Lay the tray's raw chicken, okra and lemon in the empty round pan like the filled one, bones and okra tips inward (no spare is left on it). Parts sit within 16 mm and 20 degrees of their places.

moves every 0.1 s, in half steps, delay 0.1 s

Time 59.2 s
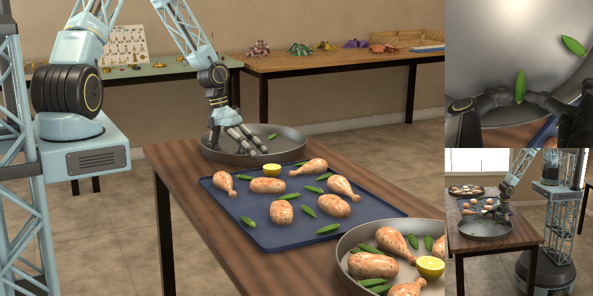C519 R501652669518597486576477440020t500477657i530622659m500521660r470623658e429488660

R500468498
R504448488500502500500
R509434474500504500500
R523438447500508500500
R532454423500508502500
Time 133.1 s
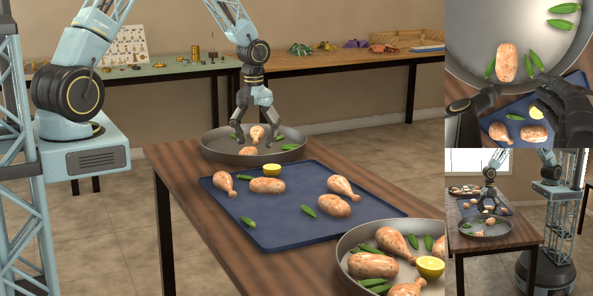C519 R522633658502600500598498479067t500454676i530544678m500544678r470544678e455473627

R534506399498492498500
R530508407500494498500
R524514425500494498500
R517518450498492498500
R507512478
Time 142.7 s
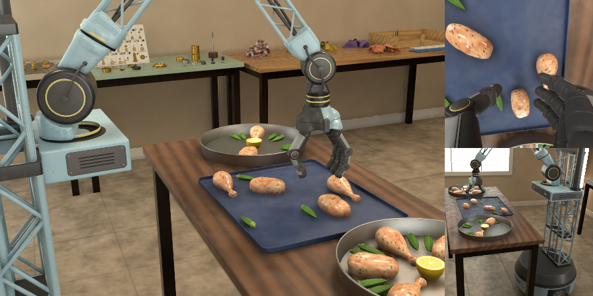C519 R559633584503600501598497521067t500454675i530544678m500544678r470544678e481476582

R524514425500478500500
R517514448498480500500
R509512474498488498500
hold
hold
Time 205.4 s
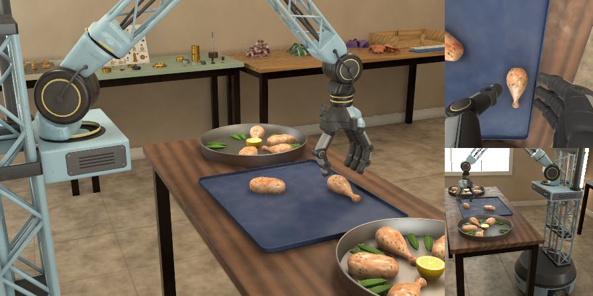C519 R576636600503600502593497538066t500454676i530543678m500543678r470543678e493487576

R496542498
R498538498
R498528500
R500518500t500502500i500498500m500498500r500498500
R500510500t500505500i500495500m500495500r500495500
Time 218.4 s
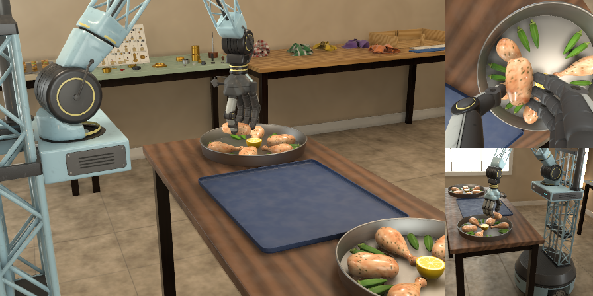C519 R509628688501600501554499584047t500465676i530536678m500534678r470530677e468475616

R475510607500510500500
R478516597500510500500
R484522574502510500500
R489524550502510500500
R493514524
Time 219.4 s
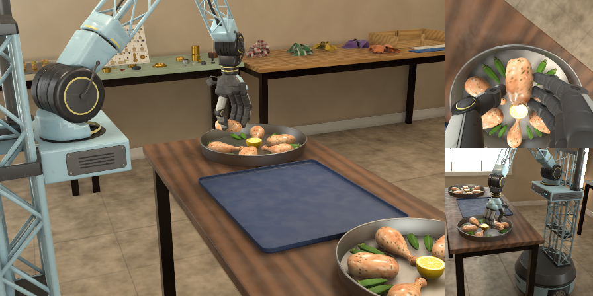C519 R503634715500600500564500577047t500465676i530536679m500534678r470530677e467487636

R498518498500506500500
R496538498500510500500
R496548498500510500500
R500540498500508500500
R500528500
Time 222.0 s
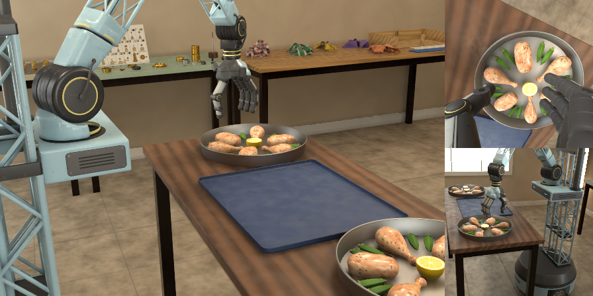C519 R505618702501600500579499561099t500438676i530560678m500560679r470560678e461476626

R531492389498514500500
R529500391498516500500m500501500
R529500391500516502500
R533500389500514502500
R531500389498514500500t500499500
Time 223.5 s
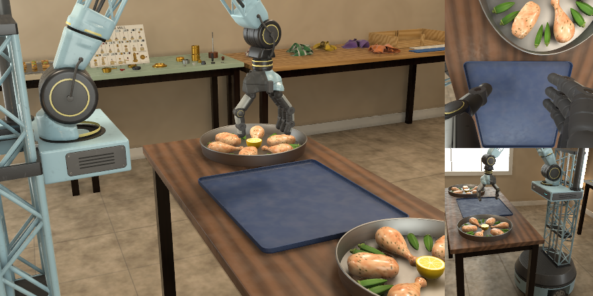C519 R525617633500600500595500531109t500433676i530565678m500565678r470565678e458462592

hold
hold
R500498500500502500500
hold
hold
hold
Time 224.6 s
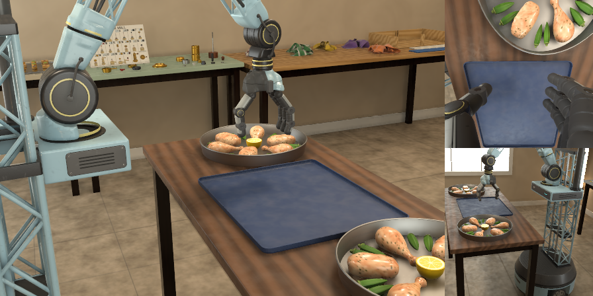C519 R525617633500600500595500530109t500433676i530565678m500565678r470565678e458462593

hold
hold
hold
hold
hold
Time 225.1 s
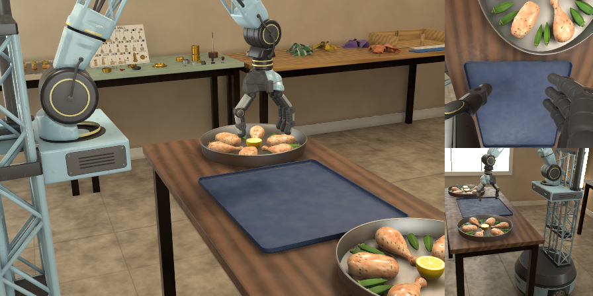C519 R525617633500600500595500530109t500433676i530565678m500565678r470565678e458462593

done
